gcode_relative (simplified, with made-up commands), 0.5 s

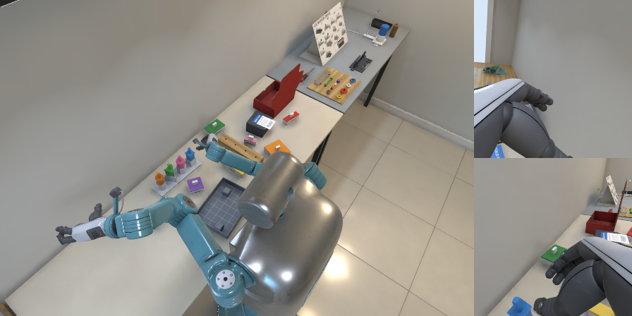R 591 -243 213, 66 13 -74, 17 -99 -3, 33, tips 15 23 125, 21 71 126, 4 71 125. L 478 379 544, 84 -14 -53, -17 -99 0, 96, tips 15 12 123, 21 -106 124, 4 -106 125. Base. Camera -112 453 1381, 35 -50 -79, -79 -61 3

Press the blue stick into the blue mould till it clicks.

T1 G91 G1 X-34.4 Y-0.3 Z37.4
